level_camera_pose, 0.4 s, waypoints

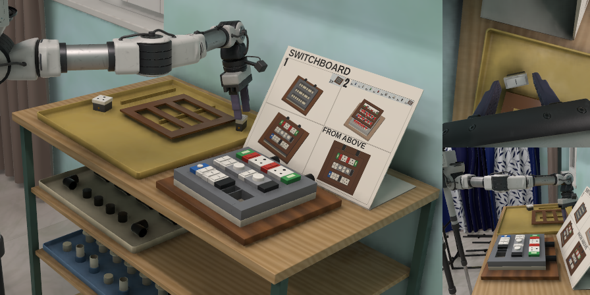R 93 759 1935, 19 98 -8, -36 -1 -93, 57. Base. Camera 818, 2 41 91, 100 -5 0
R523690734519598492464499407057 B500500500

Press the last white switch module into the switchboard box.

R523693734
